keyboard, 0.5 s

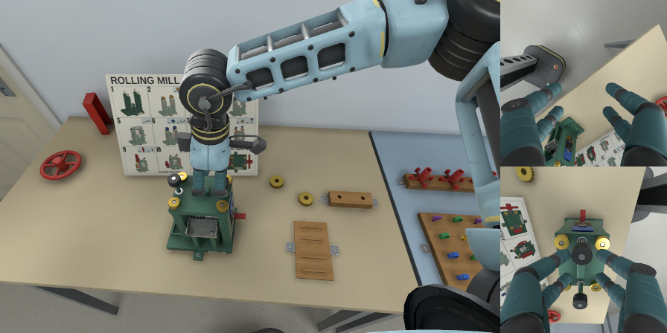R -74 405 285, -9 100 0, -2 0 -100, 33, tips 19 -24 131, 19 24 131, -19 24 131, -19 -24 131. L -460 357 85, 1 100 0, -72 1 70, 56, tips 19 36 131, 19 -36 131, -19 -36 131, -19 36 131. Base. Camera 1486, 0 78 62, 100 0 0

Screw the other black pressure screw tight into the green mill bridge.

R> d13 f1 s13 q62
